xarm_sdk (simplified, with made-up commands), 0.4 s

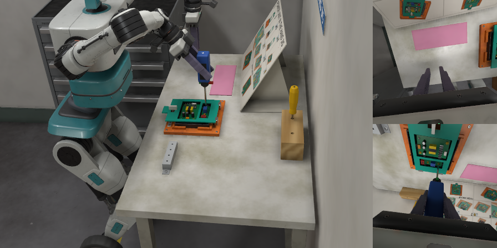R 466 -54 178, 64 -1 -77, 0 100 -1, 42. L 372 244 128, 0 0 -100, 1 -100 0, 30. Base. Camera 699 -1531 1000, -18 80 -57, 98 17 -7
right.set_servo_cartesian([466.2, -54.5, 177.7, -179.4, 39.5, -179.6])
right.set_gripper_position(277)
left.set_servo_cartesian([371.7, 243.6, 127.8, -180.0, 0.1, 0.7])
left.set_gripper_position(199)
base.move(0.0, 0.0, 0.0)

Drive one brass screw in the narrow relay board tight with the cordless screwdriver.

right.set_servo_cartesian([465.8, -54.1, 166.9, -179.4, 39.5, -179.6])
right.set_gripper_position(210)
left.set_servo_cartesian([371.7, 243.8, 127.7, -179.9, 0.1, 0.7])
base.move(-0.1, 0.0, 0.0)
